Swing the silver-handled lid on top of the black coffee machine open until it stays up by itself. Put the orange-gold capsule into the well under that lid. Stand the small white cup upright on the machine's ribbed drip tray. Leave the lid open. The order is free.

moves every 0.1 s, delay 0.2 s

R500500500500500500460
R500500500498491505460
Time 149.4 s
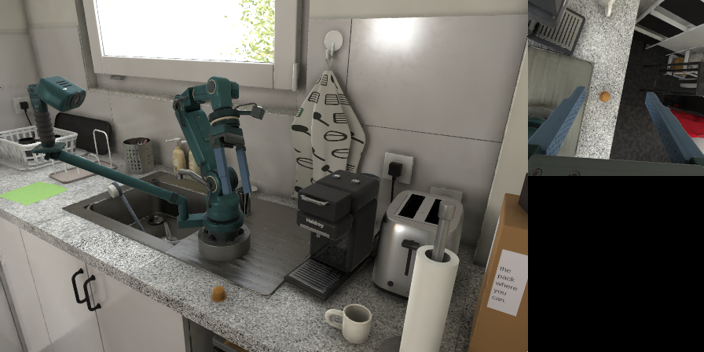C521 R486582432519588456459466415080

R500500500495477512460
R500500500491460520460
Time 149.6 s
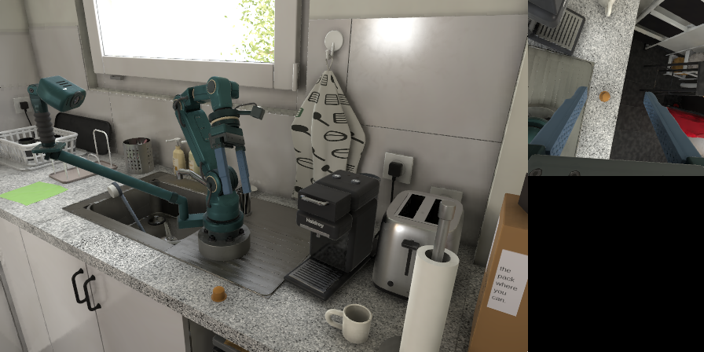C521 R486582432519588456459466415060

R500500500489447526465
R500500500487439530500
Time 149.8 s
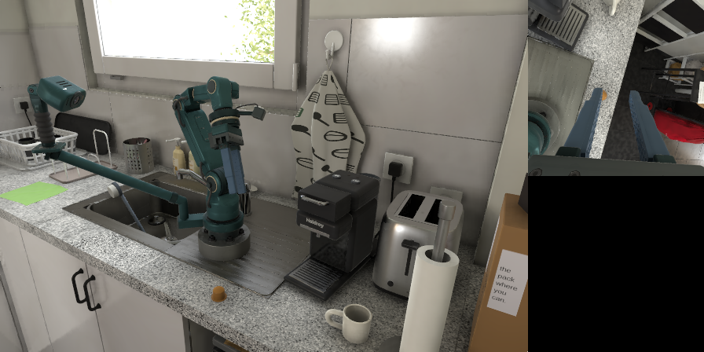C521 R486582432519588456472462412021

R500500500486436533500
R500500500485434534500
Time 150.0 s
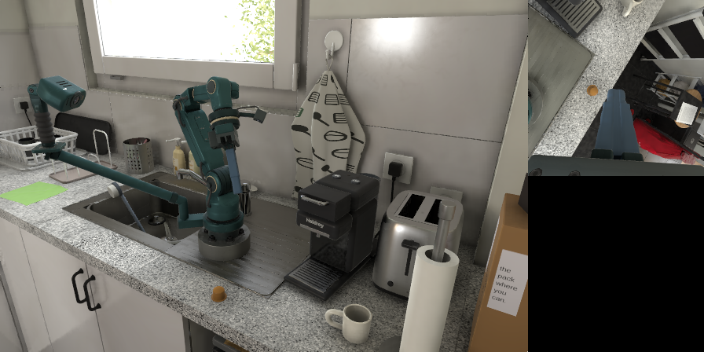C521 R486582432519588456504454411000

R500500500485433534500
R500500500486433534500
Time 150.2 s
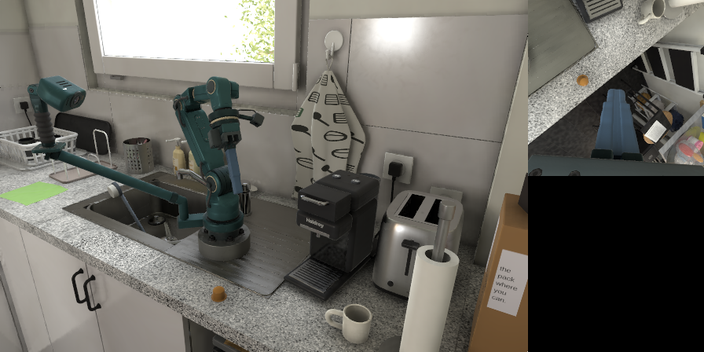C521 R486582432519588456541452423000

R500500500486433534500
R500500500486433534500
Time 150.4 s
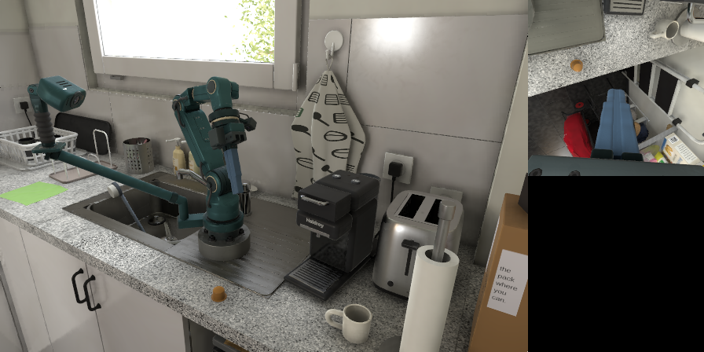C521 R486582432519587455573457447000

R500500500485433534500
R500500500485433534500
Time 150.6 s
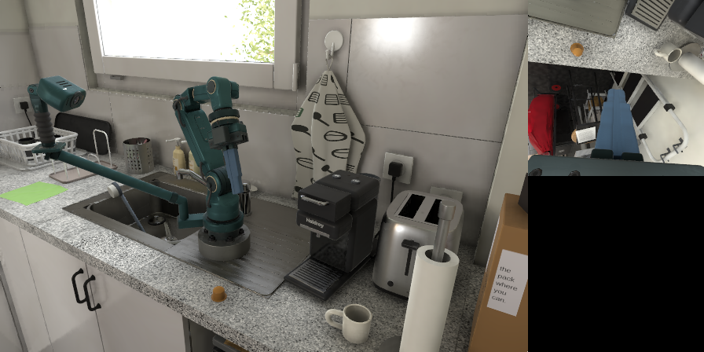C521 R486582432519588456593469480000

R500500500485433534500
R500500500486433534500
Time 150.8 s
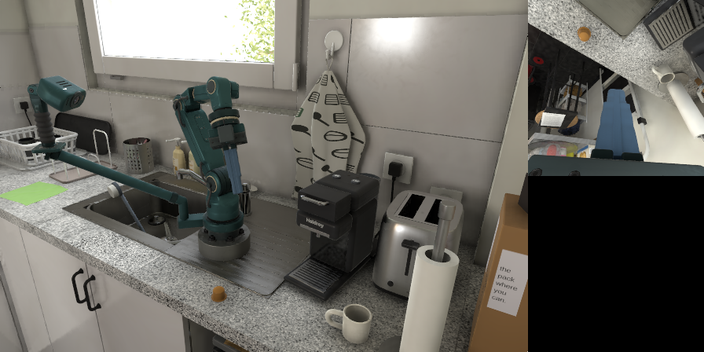C521 R486582432519588456598487517000

R500500500486433534500
R502500499488442527500
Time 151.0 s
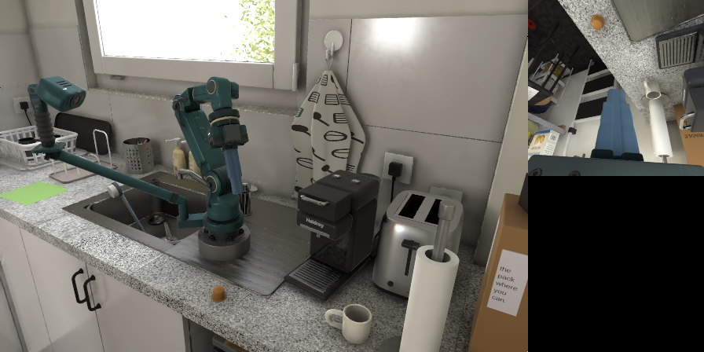C521 R486582432519587456586506550000

R507500497492457515500
R511501496496472504500
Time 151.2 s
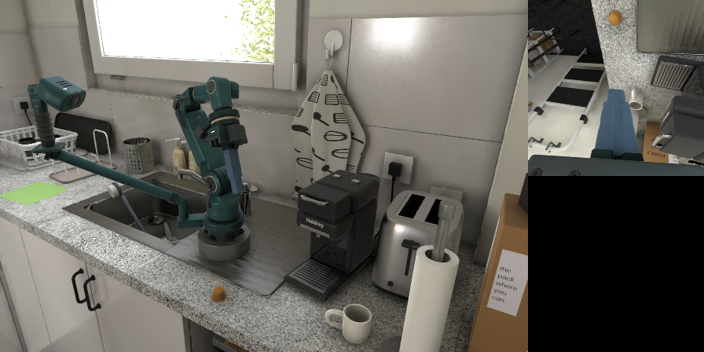C521 R486582432519588456561524576000

R513501494499480497500
R515500494500483494500
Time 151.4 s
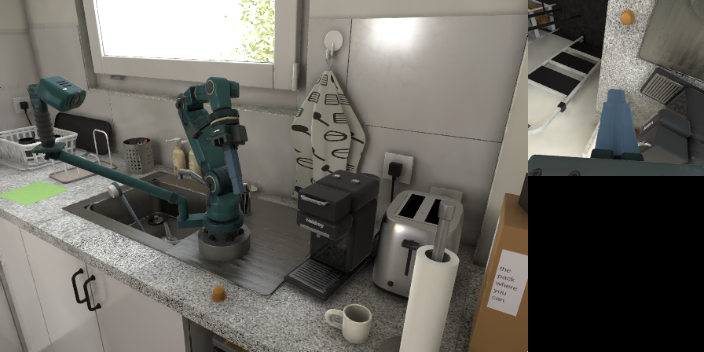C521 R487582431522588457540532586000

R516500493501483492500
R517500493501482491500
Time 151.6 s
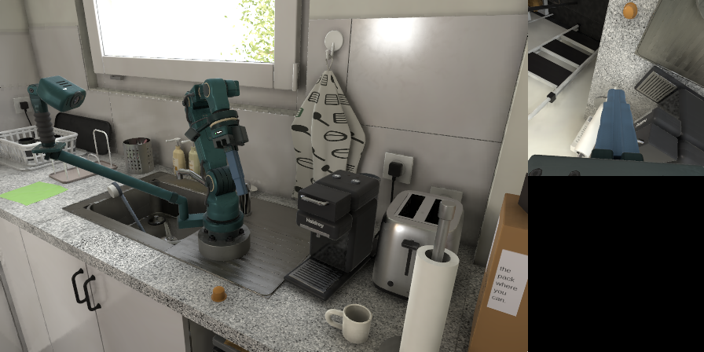C521 R489582431528587460531531590000

R519500492501481491500
R520499491501479490500
